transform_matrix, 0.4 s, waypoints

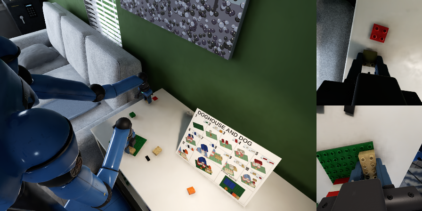R 372 3 24, 1 0 -100, -94 -34 -1, 30. L 704 249 21, 17 1 -98, 7 -100 0, 30. Base. Camera 126 -548 978, 45 53 -72, 76 -65 0
right matrix: 0.340 -0.940 0.010 0.372 -0.940 -0.340 0.004 0.003 -0.001 -0.011 -1.000 0.024; gripper: 0.030
left matrix: 0.983 0.069 0.172 0.704 0.068 -0.998 0.011 0.249 0.173 0.001 -0.985 0.021; gripper: 0.030
base: 0.000 0.000 0.000

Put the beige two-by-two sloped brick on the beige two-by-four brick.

right matrix: 0.340 -0.940 0.002 0.371 -0.940 -0.340 0.003 0.002 -0.002 -0.003 -1.000 0.023; gripper: 0.041
left matrix: 0.983 0.058 0.175 0.704 0.057 -0.998 0.007 0.249 0.175 0.004 -0.985 0.020; gripper: 0.000
